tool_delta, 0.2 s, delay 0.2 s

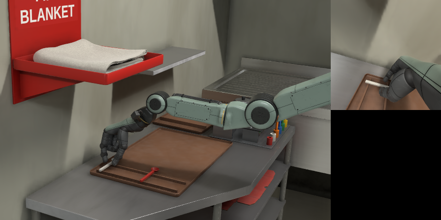R -158 681 1588, -20 94 -27, -82 -1 57, 9, tips 20 36 149, 21 76 150, 8 52 89, -13 49 80. Base. Camera 716, 1 30 95, 100 -5 0

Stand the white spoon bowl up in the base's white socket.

R496501510500500500499t500500500i500500500m500500500r500500499 B500500500
